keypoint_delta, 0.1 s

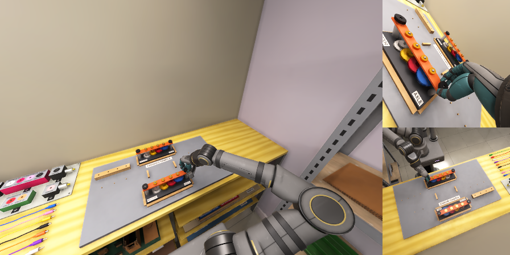R -27 531 417, -3 100 3, -69 -5 73, 15, tips 14 26 104, 20 53 105, 5 55 105. Base. Camera 625, 0 55 83, 100 0 0

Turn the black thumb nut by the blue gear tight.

R499499499488499511516501495t502528487i498486495m500487494 B500500500
